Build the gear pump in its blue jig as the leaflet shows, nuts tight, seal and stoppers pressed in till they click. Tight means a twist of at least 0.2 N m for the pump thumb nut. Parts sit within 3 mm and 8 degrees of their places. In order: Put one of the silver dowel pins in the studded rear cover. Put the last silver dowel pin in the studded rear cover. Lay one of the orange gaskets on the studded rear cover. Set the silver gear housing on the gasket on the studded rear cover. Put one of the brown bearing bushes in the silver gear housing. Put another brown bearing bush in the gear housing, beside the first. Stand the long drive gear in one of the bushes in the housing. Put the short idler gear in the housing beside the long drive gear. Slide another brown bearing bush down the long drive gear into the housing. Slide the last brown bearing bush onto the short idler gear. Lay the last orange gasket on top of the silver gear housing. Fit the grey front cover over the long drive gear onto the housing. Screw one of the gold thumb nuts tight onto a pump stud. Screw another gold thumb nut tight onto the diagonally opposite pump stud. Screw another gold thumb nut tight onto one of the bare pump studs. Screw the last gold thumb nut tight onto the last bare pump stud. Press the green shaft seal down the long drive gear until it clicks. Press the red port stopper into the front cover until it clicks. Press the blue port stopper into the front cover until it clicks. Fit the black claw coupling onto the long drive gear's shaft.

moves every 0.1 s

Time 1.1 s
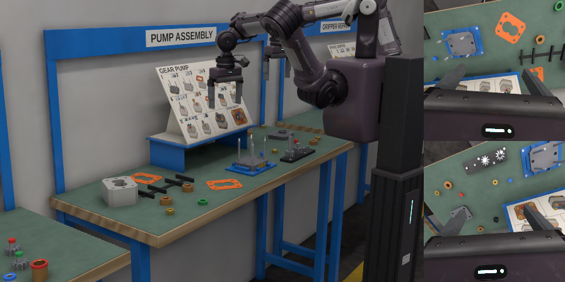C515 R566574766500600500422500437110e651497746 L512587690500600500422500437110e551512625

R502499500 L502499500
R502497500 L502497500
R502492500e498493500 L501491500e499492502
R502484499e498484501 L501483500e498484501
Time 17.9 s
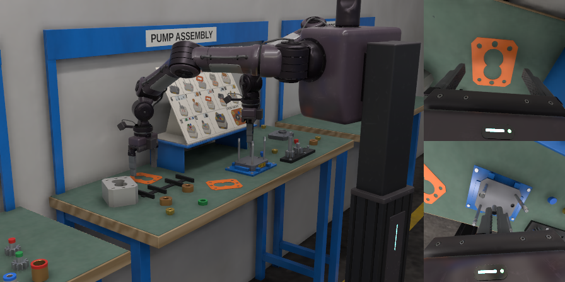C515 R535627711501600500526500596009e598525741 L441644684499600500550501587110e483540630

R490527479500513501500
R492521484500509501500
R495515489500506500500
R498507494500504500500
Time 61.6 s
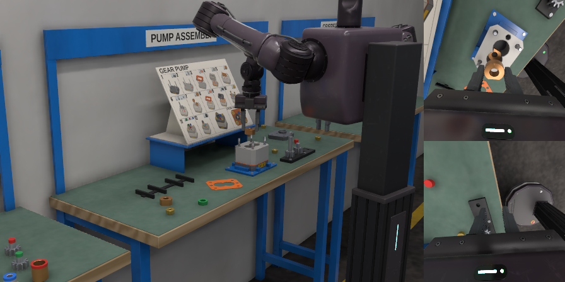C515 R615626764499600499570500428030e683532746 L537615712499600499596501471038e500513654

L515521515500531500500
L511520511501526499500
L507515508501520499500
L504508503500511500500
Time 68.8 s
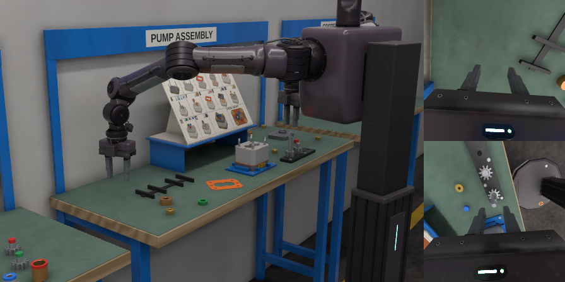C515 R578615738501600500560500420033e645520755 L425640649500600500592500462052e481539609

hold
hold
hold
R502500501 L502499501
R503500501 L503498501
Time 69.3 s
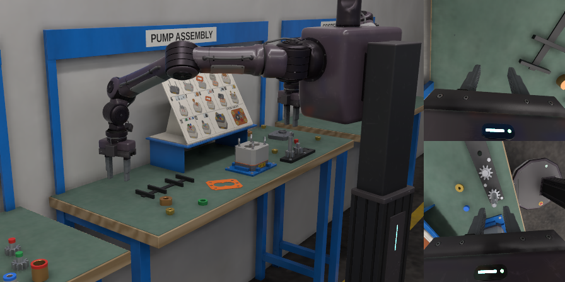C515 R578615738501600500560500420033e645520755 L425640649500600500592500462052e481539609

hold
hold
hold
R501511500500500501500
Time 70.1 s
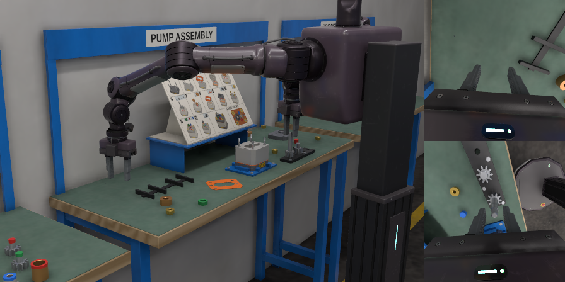C515 R578627739500600500560500420033e643526757 L425640650500600500592500462052e481539609

R502516499
R502507499
R501502500
hold
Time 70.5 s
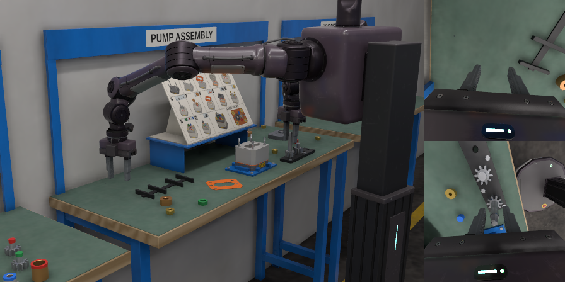C515 R578631738500600500560500420033e642529757 L425640650500600500592500462052e481539609

R501499500500500501474
hold
hold
hold
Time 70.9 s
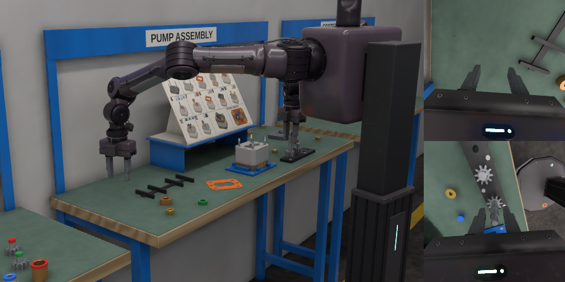C515 R578631738499600500560501420032e642529757 L425640650500600500592500462052e481539609

hold
R502500500
hold
hold
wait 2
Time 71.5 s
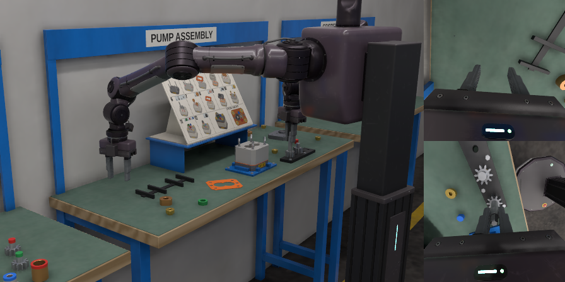C515 R578631738499600500560501420015e642529757 L425640650500600500592500462052e481539609

R501488500
R500475498
R491465492500500500500e492481495
R481460485e481478493
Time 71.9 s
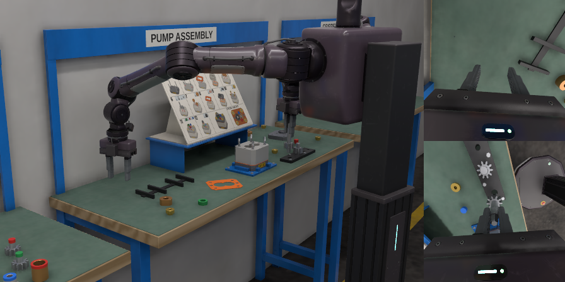C515 R575620736499600500560501420015e642524756 L426640650500600500592500462052e481539609

R474457481e475477491
R471458479e472470487
R471461479e471469484
R470463478e471468480
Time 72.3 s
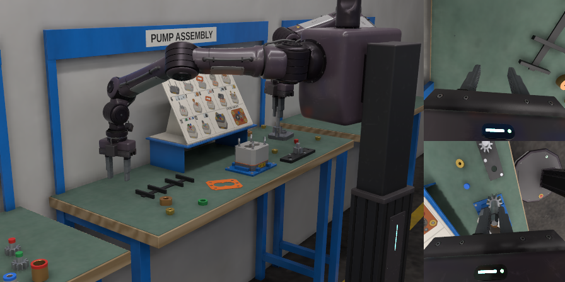C515 R562603728500600500560500420015e631512751 L425640650500600500592500462052e481539608

R467472476e466476479
R463483473500500501500e461487480
R461499472e456500481
R461512473e455509482
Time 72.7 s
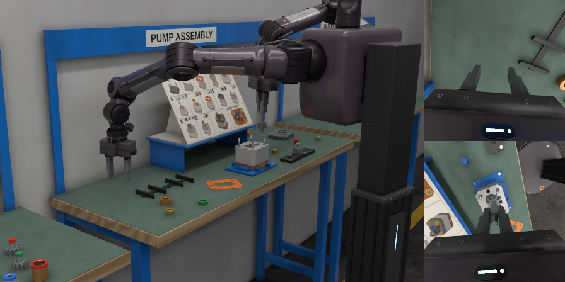C515 R545598716499600500560501420015e615505742 L425640650500600500592500462052e481539608

R469521478e461514485
R478524484
R490523492
R499519498
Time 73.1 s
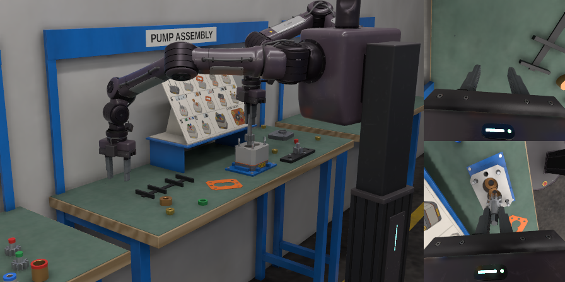C515 R536609710499600500560501420015e601511738 L425640650500600500592500462052e481539608

R503511500
hold
hold
hold
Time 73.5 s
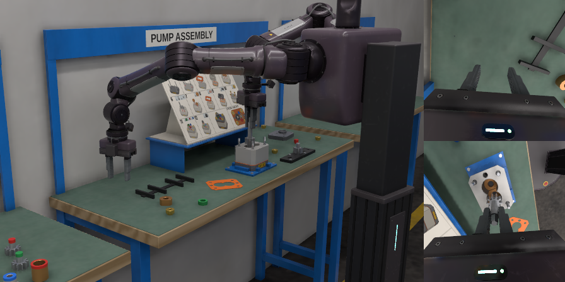C515 R536611711499600500560501420015e601513738 L425640650500600500592500462052e481539608

hold
hold
hold
R502503501
R502507501
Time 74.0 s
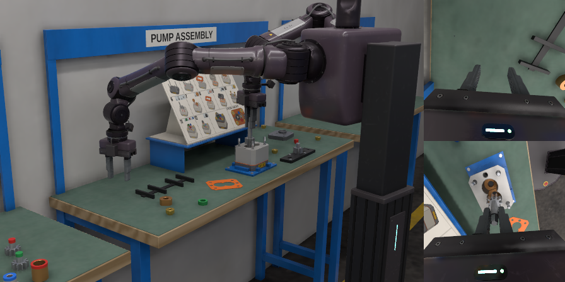C515 R536611711499600500560501420015e601513738 L425640650500600500592500462052e481539608

R501508500
R501506500
R502508500
R502509500
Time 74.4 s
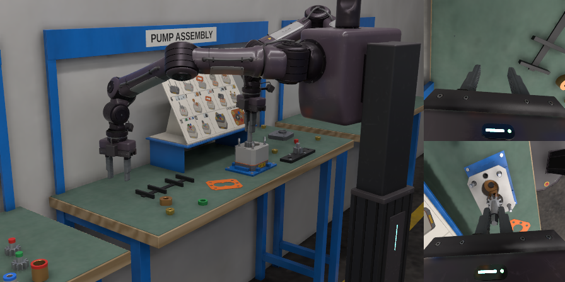C515 R536616711499600500560501420015e600516739 L425640650500600500592500462052e481539608

R502509500
R502508500
R502507500
R502507500
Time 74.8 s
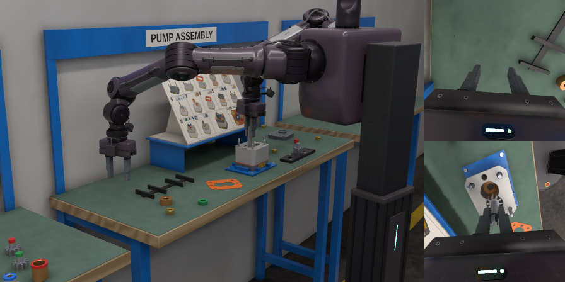C515 R536620711499600500560501420015e599518739 L425640650500600500592500462052e481539608

R502508500
R501509500e494505497
R501506500e495502497
hold
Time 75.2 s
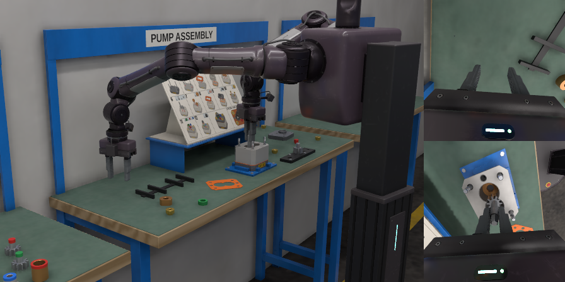C515 R536623711499600500560501420015e598520739 L425640650500600500592500462052e481539608

hold
hold
R502500500500500500510
R502500500500500500507
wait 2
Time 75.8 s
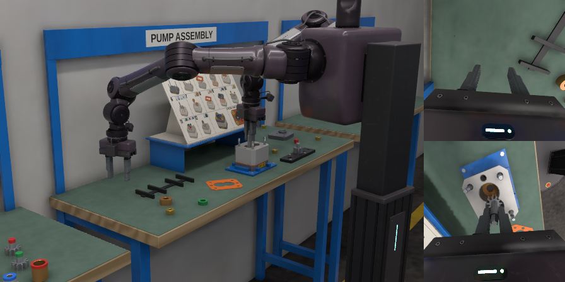C515 R536623711499600500560501420016e598520739 L425640650500600500592500462052e481539608

hold
hold
hold
hold
R501487499
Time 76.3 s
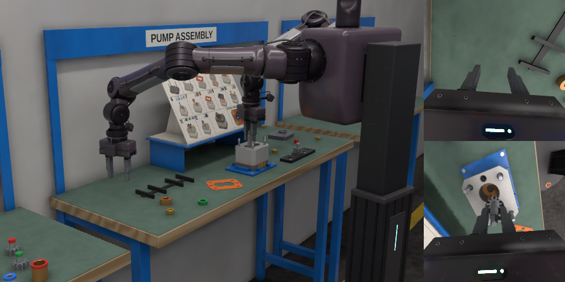C515 R536623711499600500560500420022e598520739 L425640650500600500592500462052e481539608

R503475499
R510468501
R520469503500499500504
R533480506500498500500e527485511
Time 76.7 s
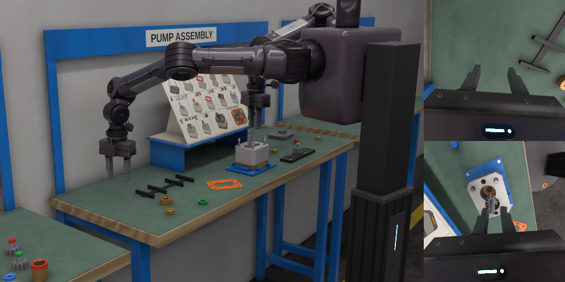C515 R542610712499600500561501421022e604513741 L425640650500600500592500462052e481539608

R544493507500497500506e532491515
R549501508500497500500e535497517
R548505508500497500500e534500516
R546512508500497499500
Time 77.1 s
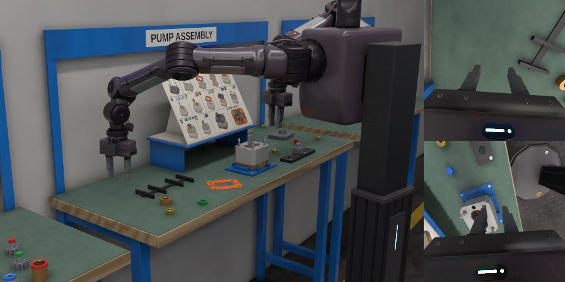C515 R562612715498600500564501424028e620511748 L425640650500600500592500462052e481539608

R543520507500497499500
R541526506500497499500
R538527506500497500503
R535525506500497500500
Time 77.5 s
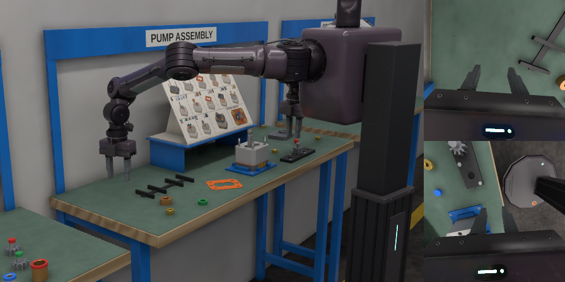C515 R579623718499600500568501427028e632516753 L425640650500600500592500462052e481539609

R531522505
R525518504500499500500
R518513503500499500500e514516505
R510506501500499499500e508513504
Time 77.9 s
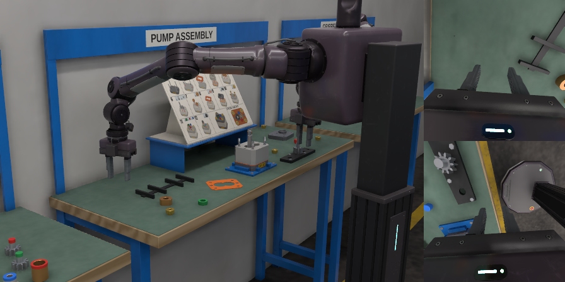C515 R588630719499600500569500428031e640523756 L425640650500600500592500462052e481539609

Re502505502
R501500500
R501500500
B500499501
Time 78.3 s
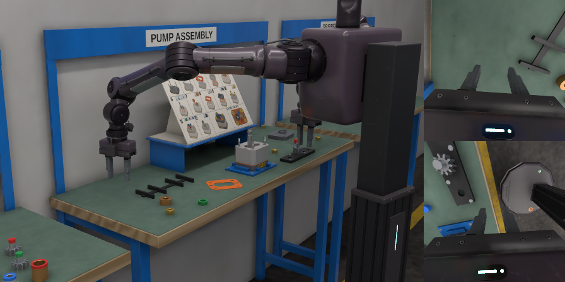C515 R588630719500600500570500428031e641524756 L425640650500600500592500462052e481539609

B501493507
B502481520
R503500501500500501500 B504467534
B506456545
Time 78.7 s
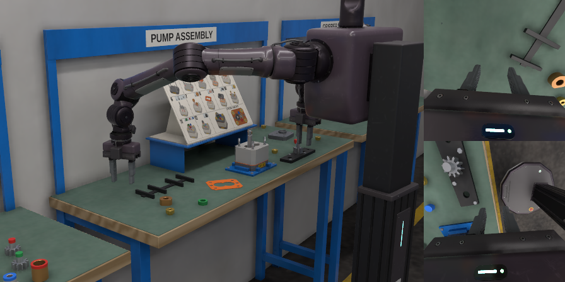C515 R589630724500600500575500434031e640524763 L431640643500600500595500469052e488539607

B508447553
B510442559
B510439562
B510441562
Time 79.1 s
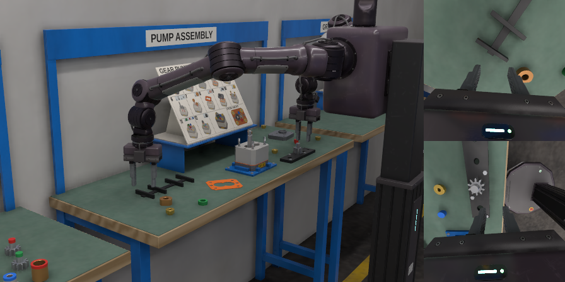C515 R590630740499600500585500448031e633524786 L450640631500600500599500486052e510539605

B509445558
B508452550
B506462539
B503475526
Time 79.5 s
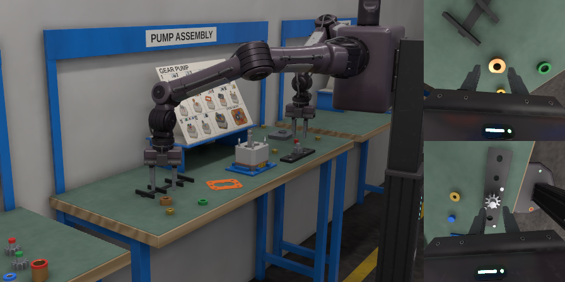C515 R588630751499600500592500461031e623524804 L465640624500600499600500500052e530539607

B501488513
hold
hold
hold
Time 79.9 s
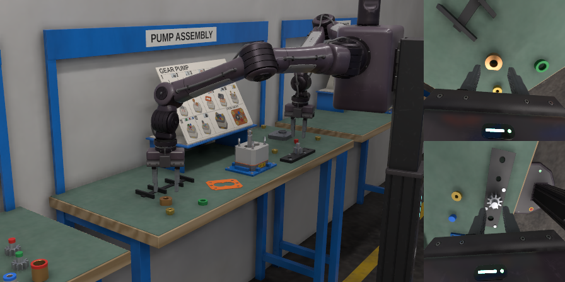C515 R588630751500600500592500462031e621524806 L466640622500600500600500502052e533539607

hold
hold
hold
hold
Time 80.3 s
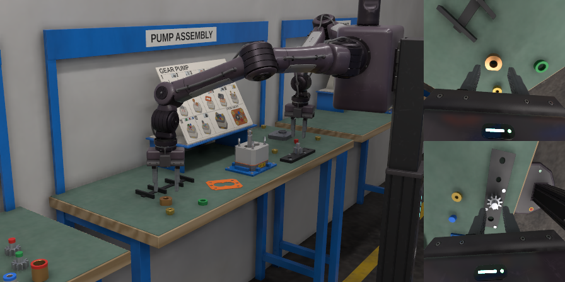C515 R588630751499600500592500462031e622524806 L466640623500600500600500502052e533539607

hold
R501510499500501500500
R502519500
R502520501
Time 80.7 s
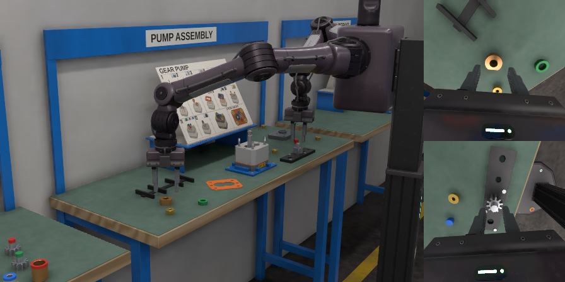C515 R588635751500600500592500461031e620527806 L466640622500600500600500502052e533539607

R502515501e496515500
R502508500 L502498501
hold
hold
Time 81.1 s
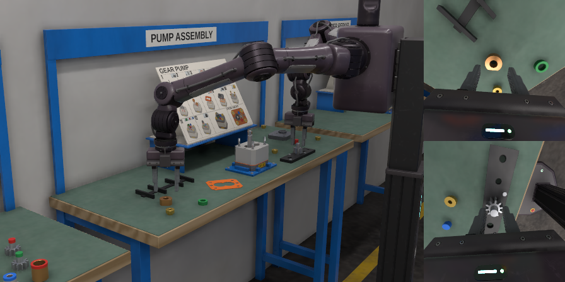C515 R588639751500600500592500461031e619531806 L466640622500600500600500502052e533540607

R501499500500500500476
hold
hold
hold
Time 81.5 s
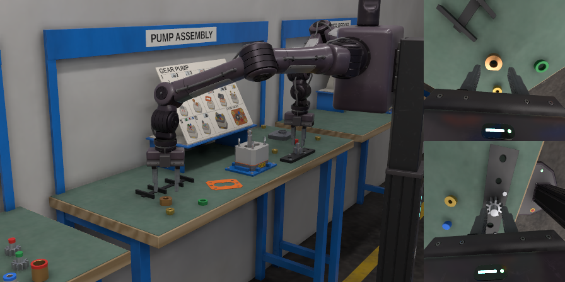C515 R588638751500600500592500461020e619531806 L466640622500600500600500502052e533540607

hold
hold
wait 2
R501488500
R499475499500499500500
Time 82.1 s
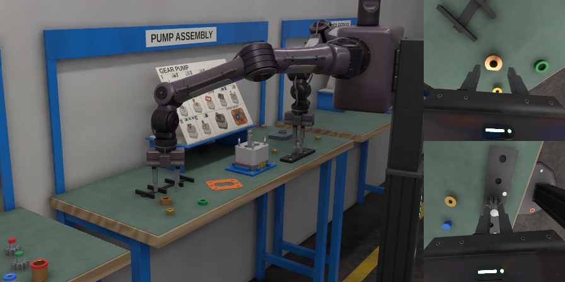C515 R588637751500600500592500461015e620530806 L466640622500600500600500502052e533540607

R490466492500497500500
R481462484500495500500
R473461479500494500500e479476481
R470463477500493500500e478476478
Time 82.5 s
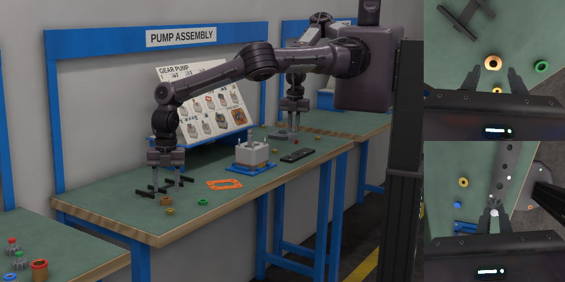C515 R580621745500600500594500467015e615520802 L466640622500600500600500502052e533539607

R470464477500493500500
R470465476500493500500
R467470475500493501500
R464477472500494501500
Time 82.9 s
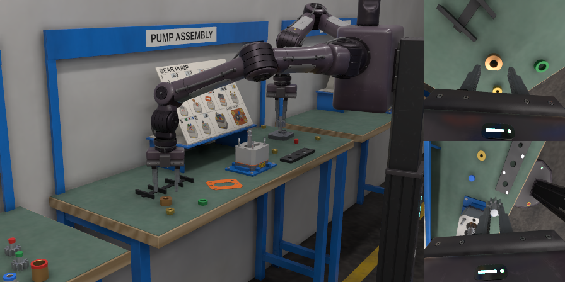C515 R565607734500600500597500478015e606512791 L466640622500600500600500502052e533539607

R461487470500494500500e471493464
R459496469500493500500e470497460
R460503469500493501500e472503460
R464509472499494501500e475508462
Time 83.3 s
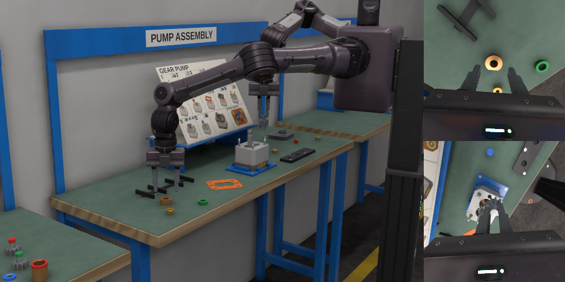C515 R547604721501600500599500488015e593511775 L466640622500600500600500502052e533539607

R478521483499496501500
R493531495
R502530502
R503522503
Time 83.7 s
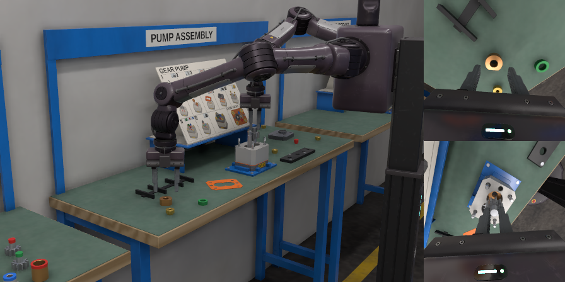C515 R541615716500600500600500491015e587518769 L466640622500600500600500502052e533539606

R502511501
hold
hold
hold
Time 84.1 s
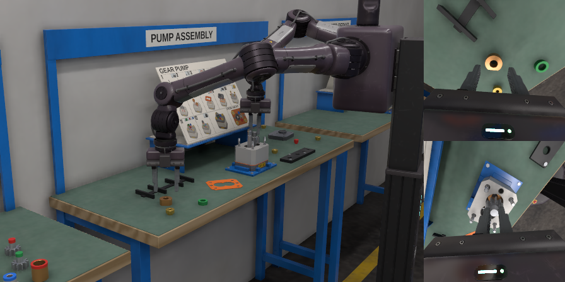C515 R541619716500600500600500491015e586519769 L466640622500600500600500502052e533539606

hold
hold
hold
hold
hold
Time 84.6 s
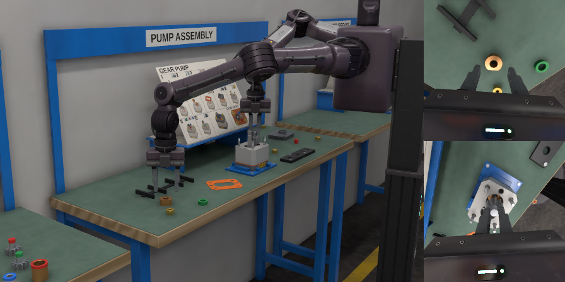C515 R541618717500600500600500491015e586519769 L466640622500600500600500502052e533539606

R502501501
R502504501
R502505501
R502504500
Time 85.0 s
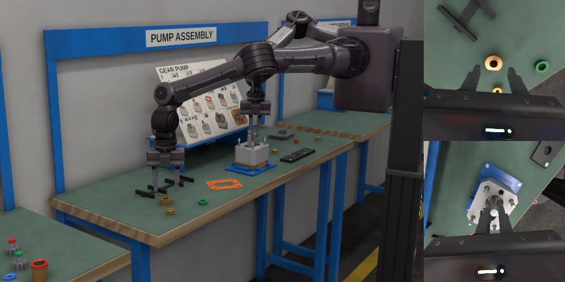C515 R541621717500600500600500491015e586520769 L466640622500600500600500502052e533539606

R502504500
R502504501
R501505501500499500500
R501505501
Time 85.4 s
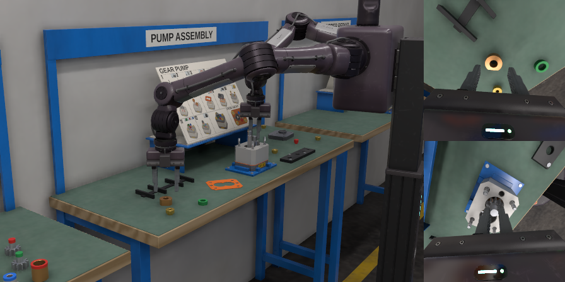C515 R541623717500600500600500492015e586522768 L466640622500600500600500502052e533539606

R502505500
R502504500
R502504500
R501504501
